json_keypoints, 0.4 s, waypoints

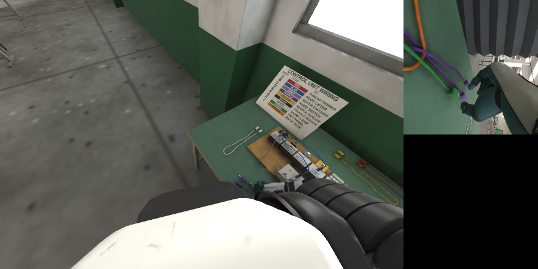R 147 -332 46, 66 23 -72, -33 94 0, 16, tips 15 25 124, 15 69 125, 6 44 74, -10 40 66, -21 39 60. Base. Head -12 57. Camera 56 -21 781, 53 -11 -84, -21 -98 0
{"arm": {"points": [68.7, -359.6, 132.5, 153.4, -348.8, 46.3, 141.5, -315.0, 46.3], "thumb": [15.1, 25.4, 124.0], "index": [15.4, 68.9, 125.1], "middle": [6.5, 43.8, 74.3], "ring": [-9.8, 39.9, 65.9], "little": [-21.4, 39.2, 59.6]}, "base": [0.0, 0.0, 0.000], "head": [-0.215, 1.002]}

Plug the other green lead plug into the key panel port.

{"arm": {"points": [72.1, -366.7, 124.6, 157.0, -356.7, 38.5, 145.3, -322.4, 38.5], "thumb": [15.1, 25.1, 124.0], "index": [15.3, 69.1, 125.1], "middle": [5.9, 43.7, 74.4], "ring": [-10.1, 40.0, 66.2], "little": [-21.1, 38.5, 59.6]}, "base": [-0.1, 0.0, 0.000]}
